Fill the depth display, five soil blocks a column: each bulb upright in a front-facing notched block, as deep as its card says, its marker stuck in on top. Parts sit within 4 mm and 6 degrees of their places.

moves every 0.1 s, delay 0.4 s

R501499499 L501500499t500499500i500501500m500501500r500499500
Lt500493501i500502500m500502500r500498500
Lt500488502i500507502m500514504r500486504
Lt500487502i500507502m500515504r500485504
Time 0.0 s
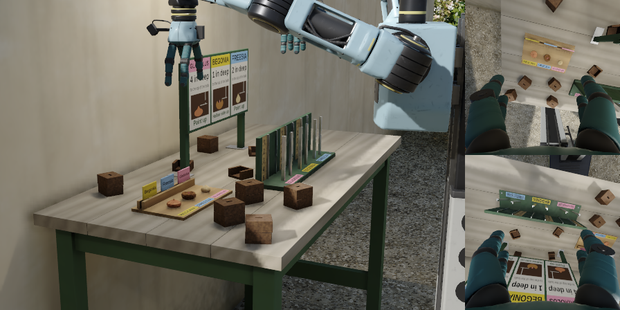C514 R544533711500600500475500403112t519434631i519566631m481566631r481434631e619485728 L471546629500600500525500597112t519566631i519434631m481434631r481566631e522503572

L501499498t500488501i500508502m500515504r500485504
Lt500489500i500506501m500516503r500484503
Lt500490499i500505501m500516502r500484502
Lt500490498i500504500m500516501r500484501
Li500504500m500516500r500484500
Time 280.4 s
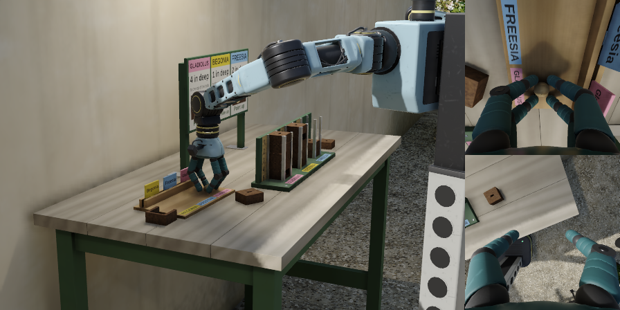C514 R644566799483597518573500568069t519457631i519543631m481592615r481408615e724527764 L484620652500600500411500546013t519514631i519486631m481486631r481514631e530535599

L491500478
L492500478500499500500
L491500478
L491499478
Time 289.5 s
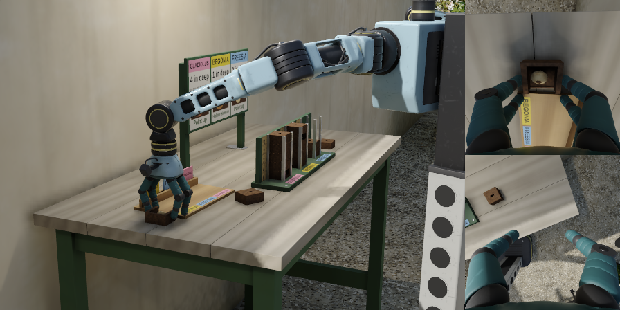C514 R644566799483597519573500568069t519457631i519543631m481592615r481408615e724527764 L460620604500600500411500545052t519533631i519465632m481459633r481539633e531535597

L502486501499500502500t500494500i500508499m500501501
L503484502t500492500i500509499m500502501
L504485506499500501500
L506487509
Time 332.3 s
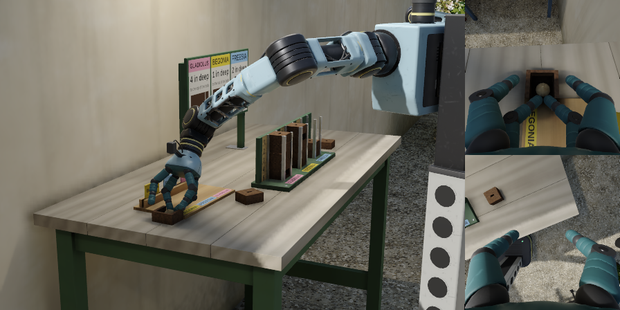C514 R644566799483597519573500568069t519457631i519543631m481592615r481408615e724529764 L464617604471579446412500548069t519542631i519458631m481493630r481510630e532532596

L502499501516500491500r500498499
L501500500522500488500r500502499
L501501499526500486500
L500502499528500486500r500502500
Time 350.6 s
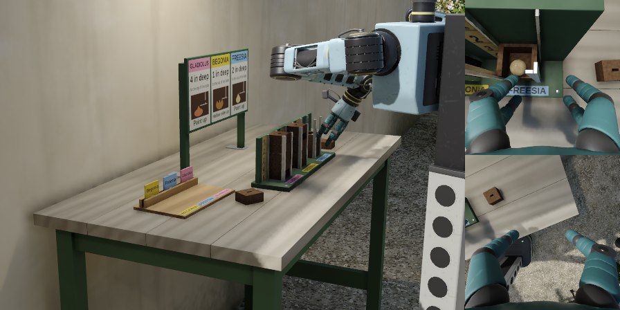C514 R644566799483597518573500568069t519457631i519543631m481592615r481408615e724528764 L577607748454587521542500591070t519543631i519457631m481457631r481543631e538543698

L499500499i500503501
Li500504501
hold
Li500501500
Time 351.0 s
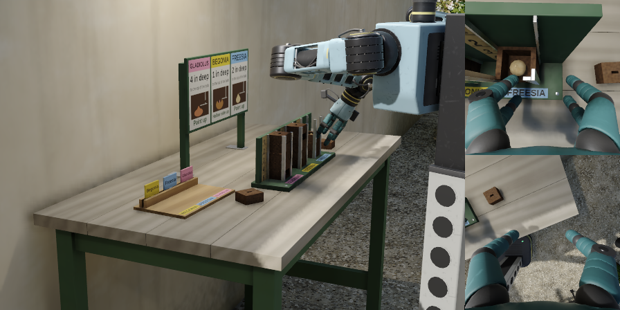C514 R644566799483597518573500568069t519457631i519543631m481592615r481408615e724528764 L576607749454586521541500591071t519543631i519456631m481457631r481543631e538543697

Li500498500
hold
L504499496
L509497493
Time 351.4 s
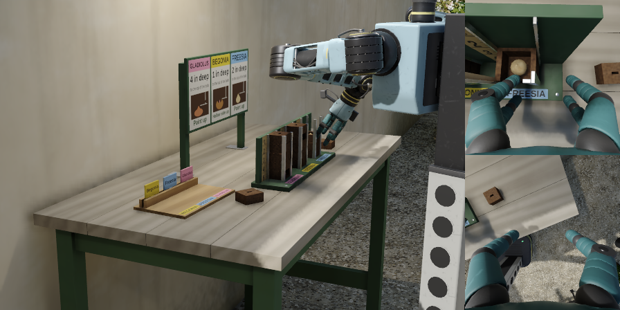C514 R644566799483597518573500568069t519457631i519543631m481592615r481408615e724528764 L576607749454586521542500591068t519543631i519460632m481457631r481543631e538543697

L514494489500501499500
L519489487i500499499
L517475487e505478507
L511460489e502457507
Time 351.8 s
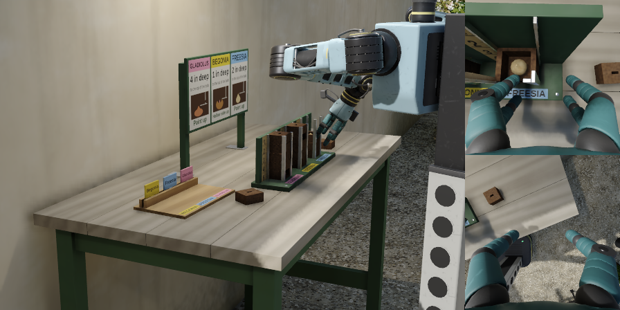C514 R644566799483597518573500568069t519457631i519543631m481592615r481408615e724528764 L576607749454586521542500591069t519543631i519458632m481457631r481543631e538543698

L495445488499501499500e492439495
L480435485497503498500e480439479
L467429482495504497500e471449465
L462427480495505496500e470450454
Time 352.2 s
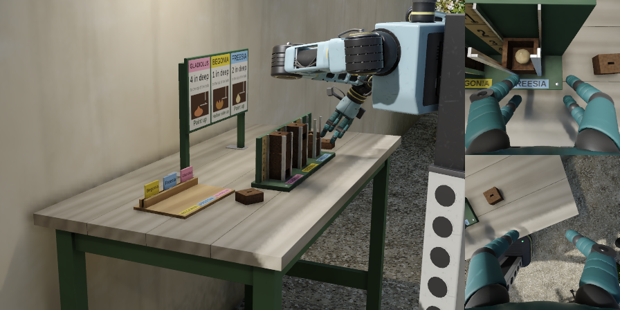C514 R644566799483597518573500568069t519457631i519543631m481592615r481408615e724528764 L581603746455587522543500590070t519543631i519458631m481457631r481543631e539541699

L459429477494505496500e471457448
L457433472494505496500e472467443
L455444461493507495500e469487436
L452457450493508494500e469502429
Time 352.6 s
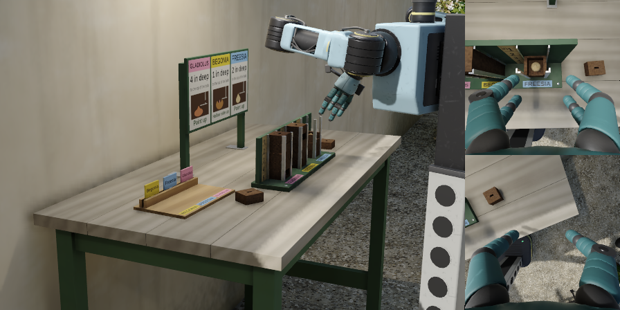C514 R644566799483597518573500568069t519457631i519543631m481592615r481408615e724529764 L577582741458588521546500589070t519543631i519457631m481457631r481543631e534522693

L451473439492509494500
L451486432492509494500
L453495428492509494500
L455499427492509493500
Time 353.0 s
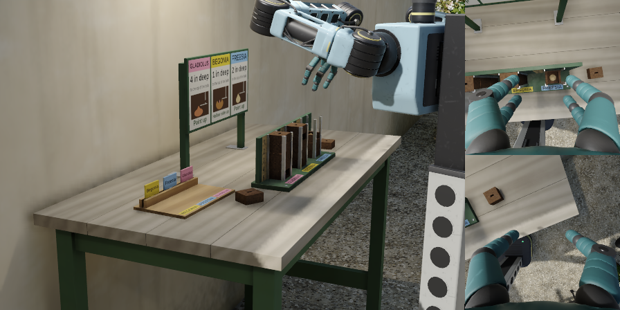C514 R644566799483597518573500568069t519457631i519543631m481592615r481408615e724529764 L563559732464591518552503585070t519543631i519457631m481457631r481543631e523510674

L455500427492509493500
L455501427492509492500
L456504427493510492500
L458509427493510493500
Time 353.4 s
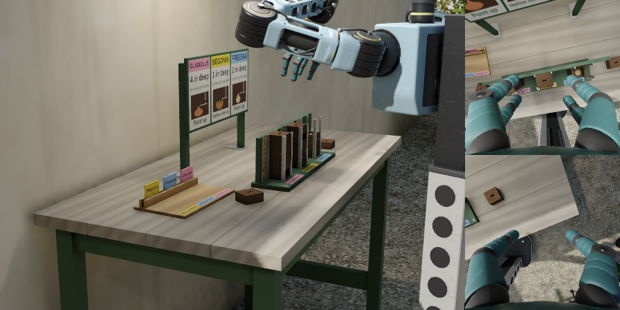C514 R644566799483597518573500568069t519457631i519543631m481592615r481408615e724529764 L546552711473595515562505579070t519543631i519457631m481457631r481543631e514516644

L462520429494509494500
Re500500501 L468533433494508494500e553523444
L477549439495507495500e557521451
L485560445496506496500e557518461
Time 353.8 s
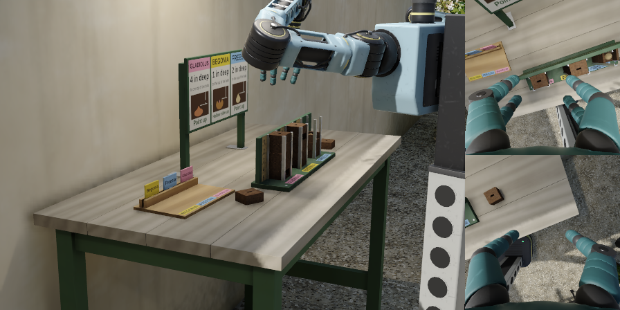C514 R644566799483597518573500568069t519457631i519543631m481592615r481408615e724529764 L530553686484598510571505570070t519543631i519457631m481457631r481543631e521526612

L490567451497505497500e556511467
L493569454497504497500e550505475
L494571455498504497500e544502482
L495570456498504498500
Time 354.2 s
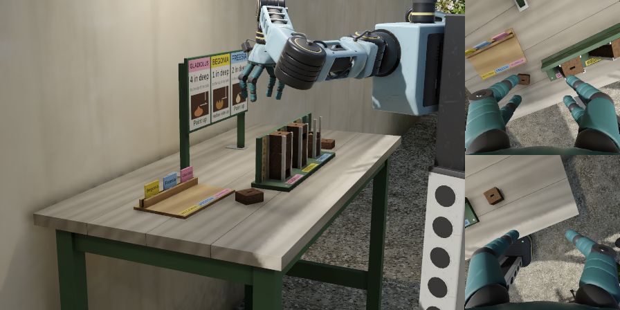C514 R644566799483597518573500568069t519457631i519543631m481592615r481408615e724529764 L518566661493600505579502561070t519543631i519457631m481457631r481543631e544536587

L496564460498504498500
L496554465498503499500
L497539474499502499500e510500497
L498527482
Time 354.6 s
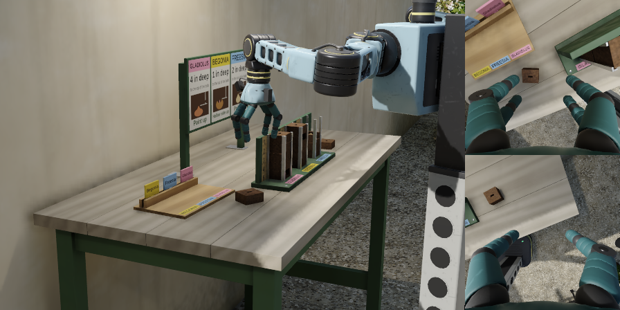C514 R644566799483597518573500568069t519457631i519543631m481592615r481408615e724529764 L515587647498600502582500558070t519543631i519457631m481457631r481543631e556537581

L500519491499501500500
L500515496
L501512499
L500509499
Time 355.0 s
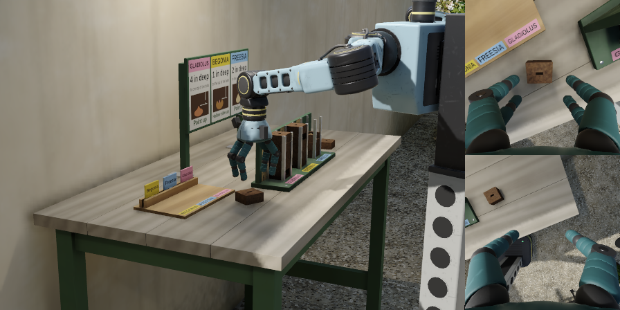C514 R644566799483597518573500568069t519457631i519543631m481592615r481408615e724529764 L514608634501600501584499554070t519543631i519457631m481457631r481543631e563536578

L500505499
L500503500
L501501500
hold
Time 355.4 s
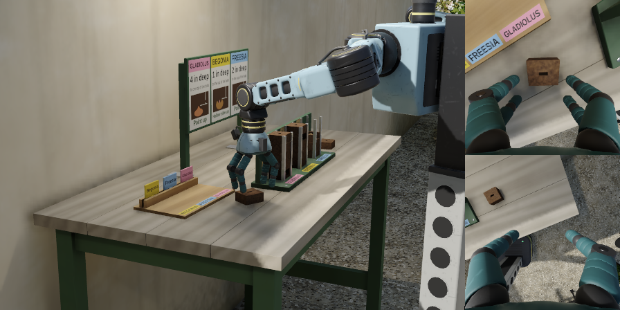C514 R644566799483597519573500568069t519457631i519543631m481592615r481408615e724529764 L513613633501600500584499554070t519543631i519457631m481457631r481543631e562536579

hold
hold
hold
hold
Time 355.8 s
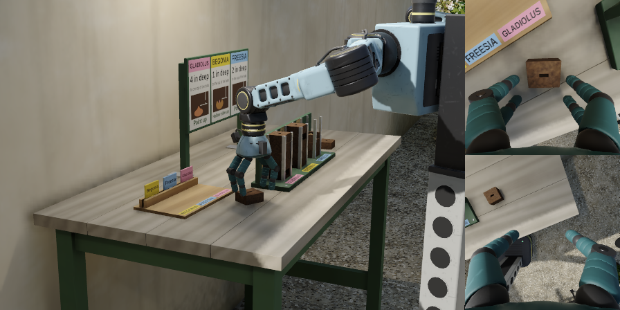C514 R644566799483597519573500568069t519457631i519543631m481592615r481408615e724529764 L513614633501600500584499554070t519543631i519457631m481457631r481543631e562536579

L500500500
L500500501
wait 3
L502503500501498500500
L502506500501497501500
L502509500500497501500
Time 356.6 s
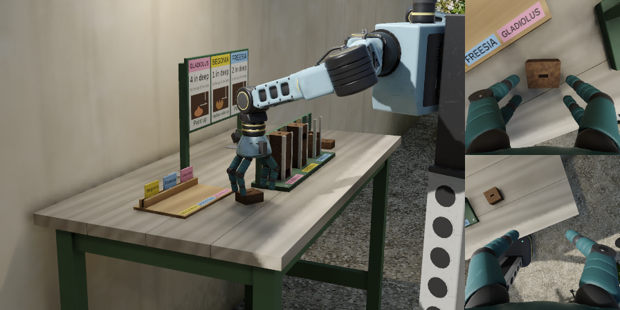C514 R644566799483597519573500568069t519457631i519543631m481592615r481408615e724529764 L513614633501600500584500554070t519543631i519457631m481457631r481543631e561536579

L501510500500498501500
L501509500
L500508500
L500506500
L501504500
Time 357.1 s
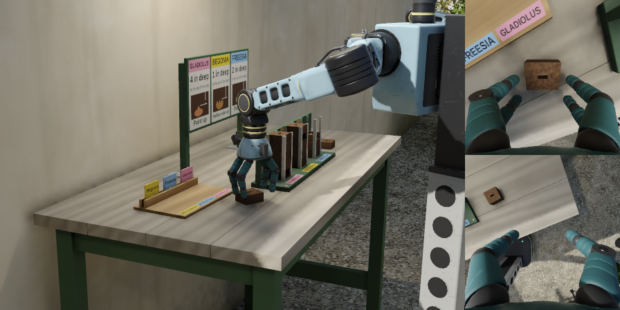C514 R644566799483597519573500568069t519457631i519543631m481592615r481408615e724529764 L514616633500600501583500556070t519543631i519457631m481457631r481543631e561536579

L501502500
hold
hold
hold
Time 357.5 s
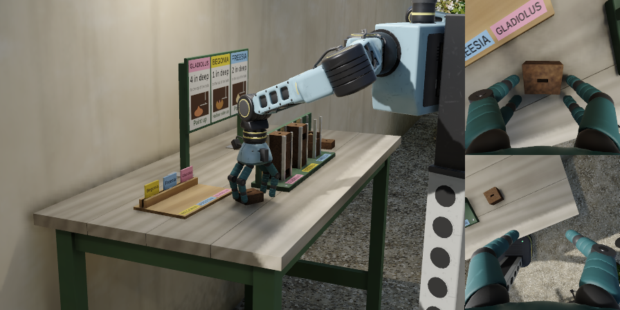C514 R644566799483597519573500568069t519457631i519543631m481592615r481408615e724529764 L514619633500600500582500557070t519543631i519457631m481457631r481543631e560536579

Lt500490500i500510500
hold
hold
hold
Lt500497499i500505500
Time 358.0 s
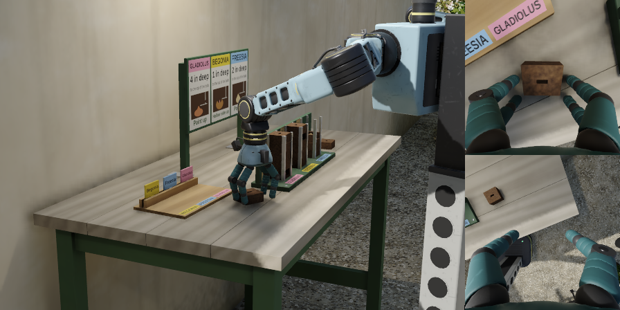C514 R644566799483597519573500568069t519457631i519543631m481592615r481408615e724529764 L514620633500600500582500557069t519543631i519458631m481457631r481543631e560536579

Lt500495499i500507500
Lt500493499i500509500
Lt500493499i500510500
Lt500492499i500512499
Lt500492499i500513498
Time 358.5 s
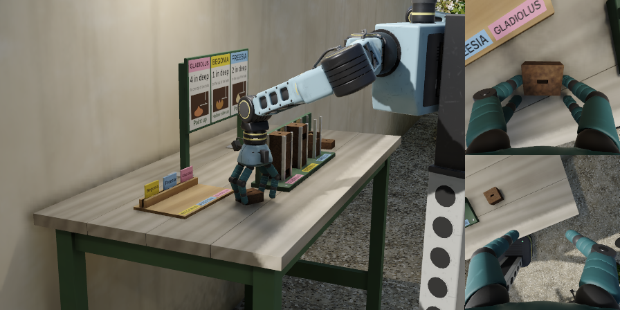C514 R644566799483597519573500568069t519457631i519543631m481592615r481408615e724529764 L514620633500600501582500557054t519534631i519465631m481457631r481543631e560536579

hold
hold
L500494499e504503499
L500485501
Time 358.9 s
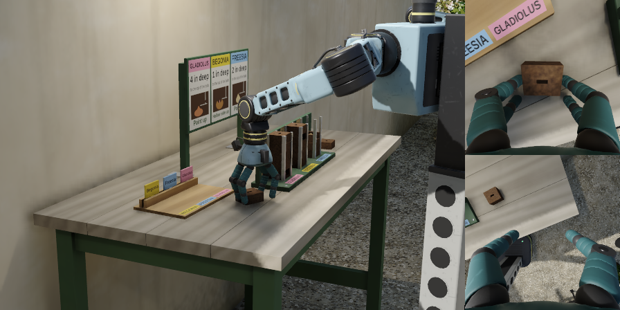C514 R644566799483597519573500568069t519457631i519543631m481592615r481408615e724529764 L514620633500600500582500557051t519533631i519466632m481457631r481543631e560536579

L501469507
L502455515e501499500
L504441526e493503503
L505433536e480503507
L507430544e466504513
L510433550500499499500
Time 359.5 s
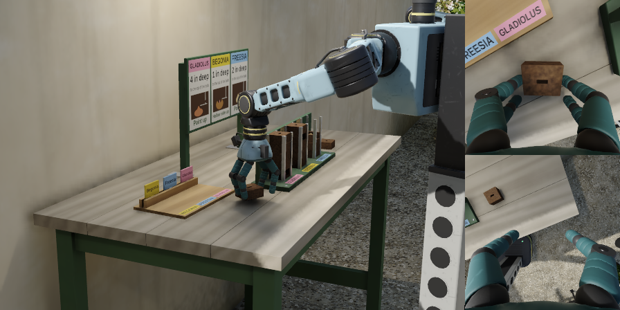C514 R644566799483597519573500568069t519457631i519543631m481592615r481408615e724529764 L514615634499600501582500557051t519533631i519466632m481457631r481543631e562536579

L516441557499496499500
L523453565499494499500
L532470571499491498500
L538485574499489498500
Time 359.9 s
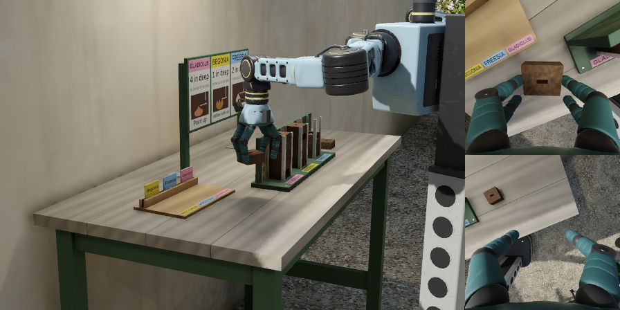C514 R644566799483597519573500568069t519457631i519543631m481592615r481408615e724529764 L516590647499600501582500557051t519533631i519466632m481457631r481543631e553537582

L542496575499488498500
L544501576500487498500e448485582
L545504576500487498500e458484588
L546504575500486498500
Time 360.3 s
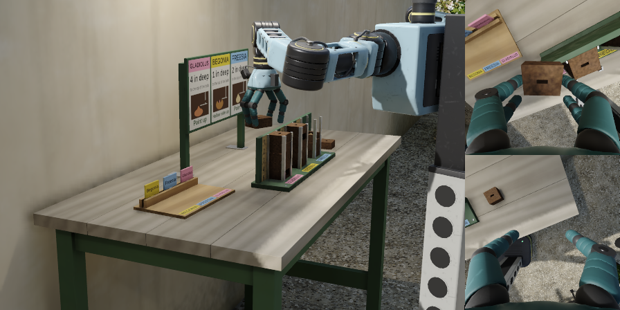C514 R644566799483597519573500568069t519457631i519543631m481592615r481408615e724529764 L522576666499600499579501562051t519533631i519466632m481457631r481543631e536534593

L546504574500486498500
L546504575500486499500
L545505575501487499500
L544505573501487498500e515494585
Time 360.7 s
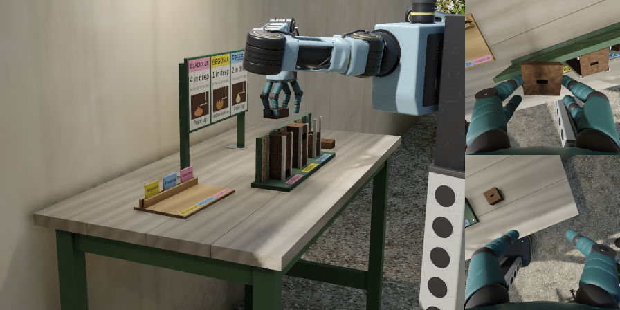C514 R644566799483597519573500568069t519457631i519543631m481592615r481408615e724529764 L537575692501600497568501573051t519533631i519466632m481457631r481543631e517529620

L541504567501488498500
L536503557501489498500
L526502542502492499500
L517502528502495500500
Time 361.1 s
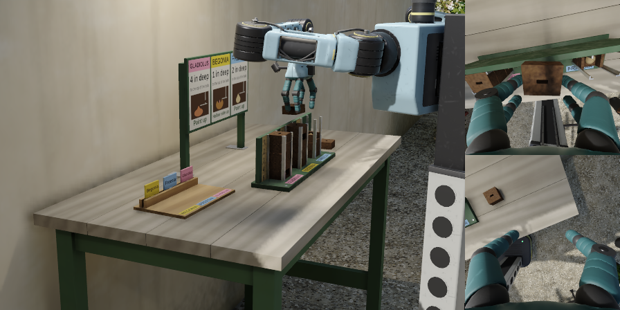C514 R644566799483597519573500568069t519457631i519543631m481592615r481408615e724529764 L554577722503600495554502584051t519533631i519466632m481457631r481543631e515525661

L509506514502497500500
L504510505
L501511500
L500508499
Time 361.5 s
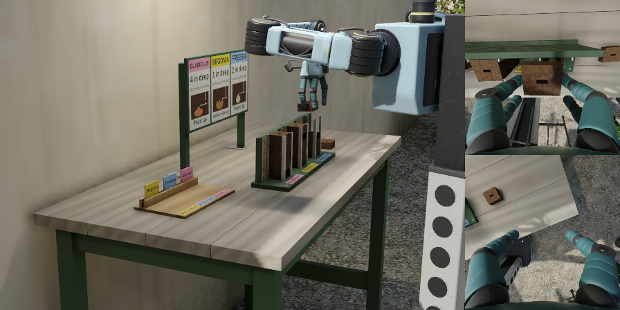C514 R644566800483597518573500568069t519457631i519543631m481592615r481408615e724529764 L565578739506600495544502590051t519533631i519466632m481457631r481543631e521524677

L500505499
hold
hold
hold
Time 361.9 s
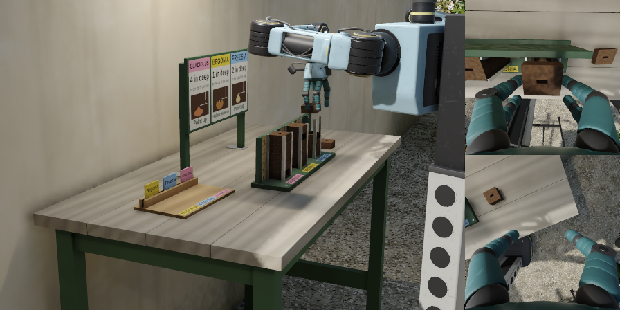C514 R644566799483597518573500568069t519457631i519543631m481592615r481408615e724529764 L567581743506600496542501591051t519533631i519466632m481457631r481543631e523525680

L500500498
hold
L500501499
L501502499
L501504498
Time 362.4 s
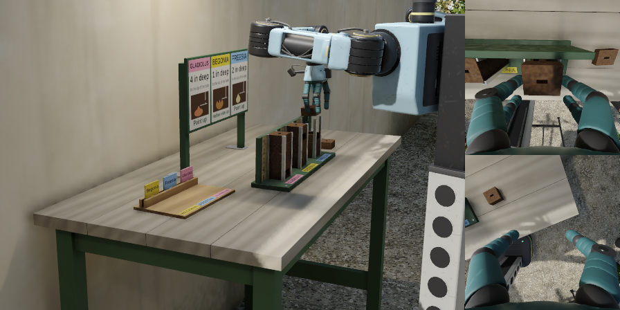C514 R644566799483597518573500568069t519457631i519543631m481592615r481408615e724529764 L567582743506600497542501591051t519533631i519466632m481457631r481543631e523526680

L500505498
L499505498
L499504499500500501500
L500504499501500503500
L501505499502500505500
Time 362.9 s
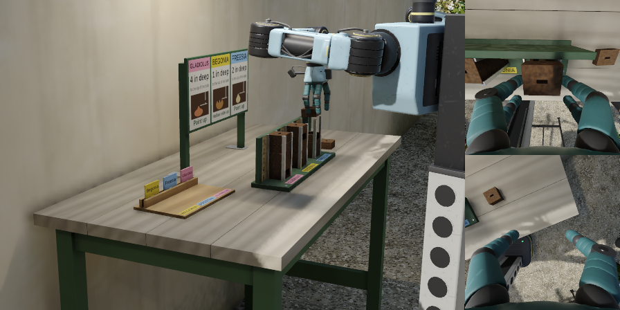C514 R644566799483597518573500568069t519457631i519543631m481592615r481408615e724529764 L567583743506600497542501591051t519533631i519466632m481457631r481543631e523526681

L501505498503500505500
L501505498502500504500
L500503498502500503500
L500502498
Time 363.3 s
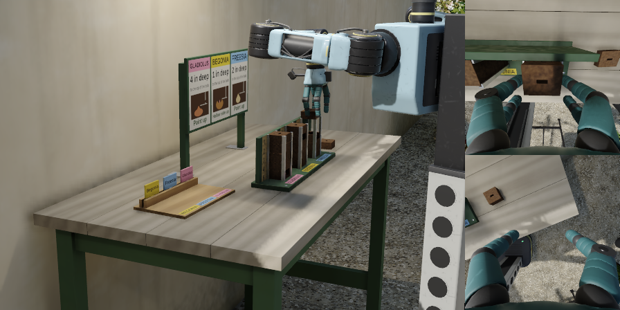C514 R644566799483597518573500568069t519457631i519543631m481592615r481408615e724529764 L567585743504600497542501591051t519533631i519466632m481457631r481543631e523527681

hold
hold
hold
hold
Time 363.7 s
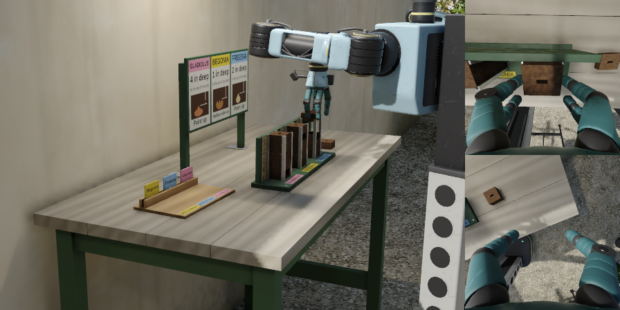C514 R644566799483597518573500568069t519457631i519543631m481592615r481408615e724529764 L567587743499600500542501591051t519533631i519466632m481457631r481543631e523526681

hold
L500499498
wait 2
L500504498
L500510498499501501500
L500516498499501502500
L500519499499501502500
L500519499499501502500
L501517498
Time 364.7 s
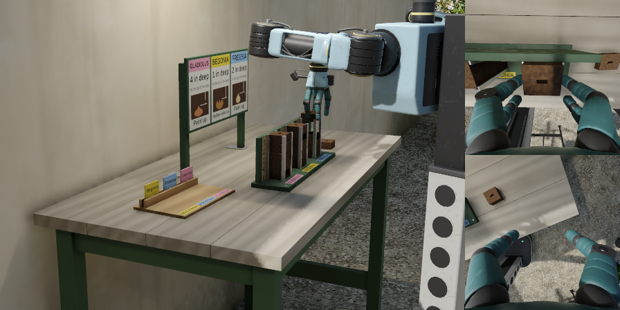C514 R644566799483597518573500568069t519457631i519543631m481592615r481408615e724529764 L567588743499600500542501591051t519533631i519466632m481457631r481543631e523527681

L500513498
L500509498
L500505498
hold
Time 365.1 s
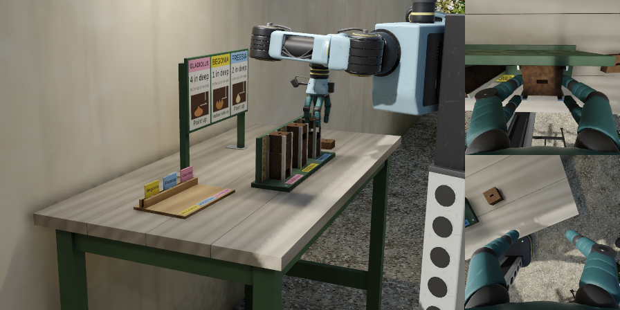C514 R644566799483597518573500568069t519457631i519543631m481592615r481408615e724529764 L567594743496600498543503590051t519533631i519466632m481457631r481543631e524530683

hold
hold
R495503497500499500500 Lt500499500i500501500
R488509496500498499500 L499498499t499500500i500501500
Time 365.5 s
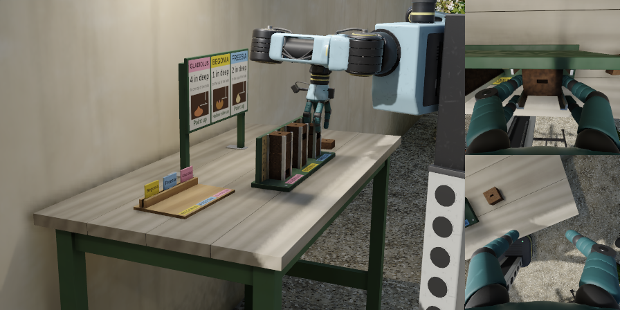C514 R644566799483597518573500568069t519457631i519543631m481592615r481408615e724529764 L567597743496600498543504590051t519533631i519466632m481457631r481543631e524531683

R475519494499495497500 L500494499t500502500i500498500m500498500r500502500
R462527492498492495500 L500487499t500504500i500496500m500495500r500505500
R449537489497489494500 L500474498t500509500i500491500
R441544487496488493500 L497464495500500501500m500499500r500501500
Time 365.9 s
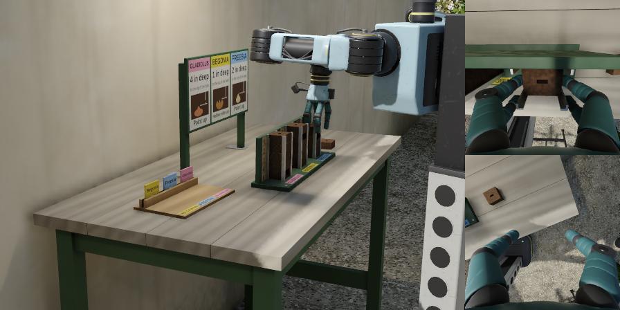C514 R643567799483597518573500569069t519457631i519543631m481592615r481408615e723529765 L567597743496600498543504590053t519534631i519465632m481457631r481543631e524531683

R435549485496486493500 L485463480502503501500t500505500i500495500m500503500r500497500
R434550484496486493500 L471469463503505502500t500501500i500498499r500496500
R433550484496486494500 L458477448504508503500i500500499
R434549483496486495500 L452481441504509503500
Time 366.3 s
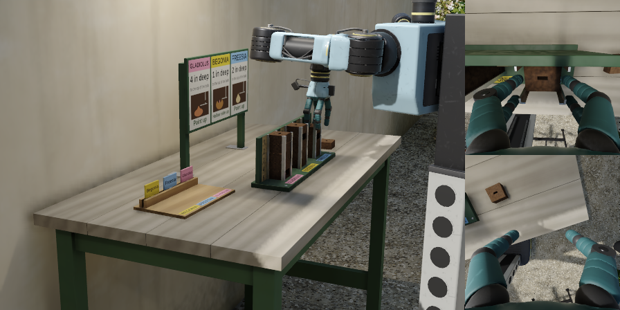C514 R633575797487598515567498574069t519457631i519543631m481592615r481408615e714531775 L567593743496600498543504590061t518539631i519462632m481454631r481546631e524529683

R440545485496487495500 L451483438503509504500e482496418
R449539488497488496500 L451484438503509504500e491499413
R463528492498491498500 L451484438503509505500
R476519494499494499500 L451485438503509504500
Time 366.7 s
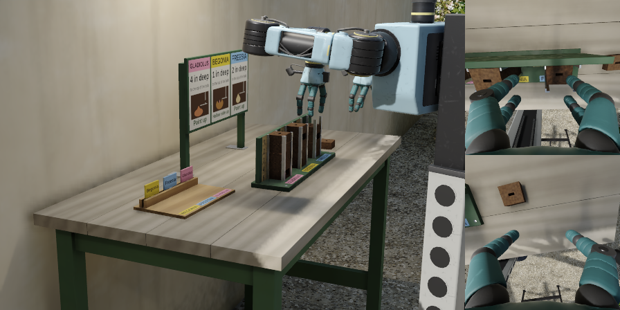C514 R610592793494600507554498584069t519457631i519543631m481592615r481408615e690541789 L559582733494600502548501588070t518543631i519457631m481456631r481544631e518524670

R488514497 L452484438502509505500
R495513499 L452484438502509505500
R499511500500500501500 L452484439502509505500
R501508500 L453485441502509505500
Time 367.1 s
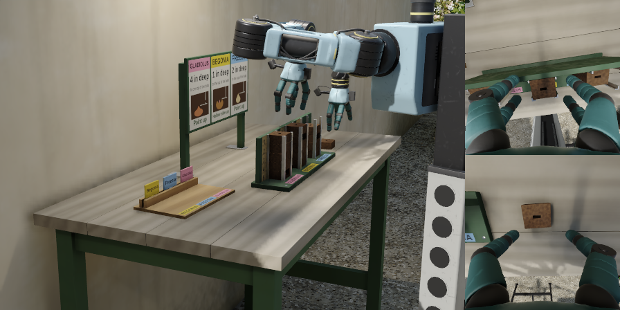C514 R591607789500600501541499591069t519457631i519543631m481592615r481408615e668549791 L541576713490599509557498582070t518543631i519457631m481457631r481543631e513524639

R501505500 L458487446502508505500
R501503500 L464489454502507505500
L474492466e525512478
L483494478500503502500
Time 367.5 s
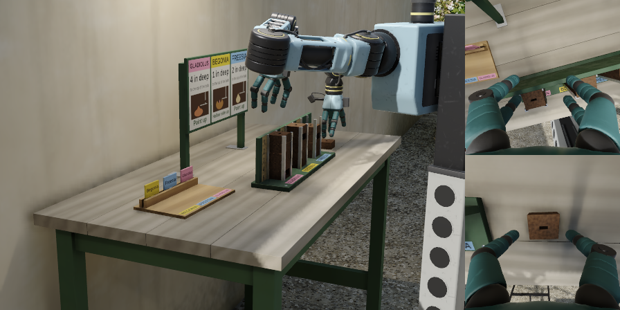C514 R588612788500600501539499592069t519457631i519543631m481592615r481408615e664551791 L524571692486598515566498575070t518543631i519457631m481457631r481543631e522529609

L491497489
hold
hold
hold
